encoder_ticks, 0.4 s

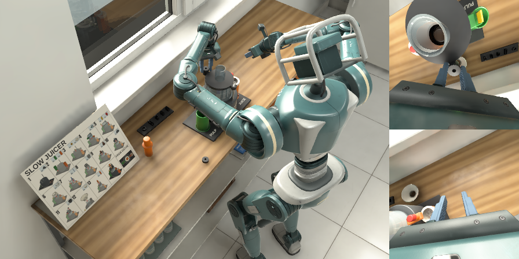R joints 90 47 -95 115 -129 70 70, 542 -166 994, 64 5 -77, 9 -100 1, 36. L joints 95 19 -88 72 -86 95 -143, 544 86 1023, 0 0 -100, 28 96 0, 27. Torso joints 401. Base. Camera -565 865 2271, 53 -34 -78, -55 -84 0
3078,2588,969,3351,580,2840,2848,36,3134,2269,1042,2869,1067,3125,418,27,401,0,0,2048

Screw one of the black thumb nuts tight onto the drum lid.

3077,2587,969,3351,580,2840,2848,36,3134,2269,1042,2869,1067,3124,490,42,401,0,0,2048
